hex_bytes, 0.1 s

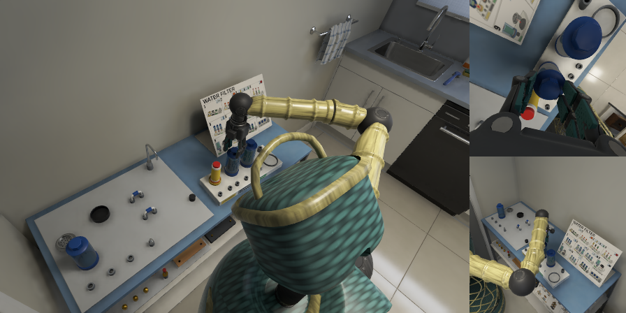R 89 800 779, 0 100 0, 83 0 -56, 50. Camera 986, 8 73 67, 99 -11 0

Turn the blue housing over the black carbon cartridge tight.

8028048008008008018D8
